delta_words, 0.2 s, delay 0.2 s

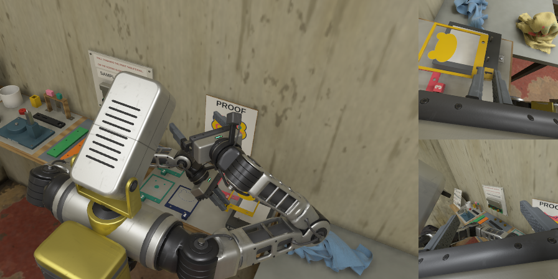R -9 526 686, -49 7 87, 87 3 49, 110. L 92 939 776, 66 68 -32, -44 0 -90, 16. Camera 1026, 3 64 76, 100 -4 0

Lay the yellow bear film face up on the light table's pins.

R right 0 L right 26 down 11 near 32 tipaway 0 close 6
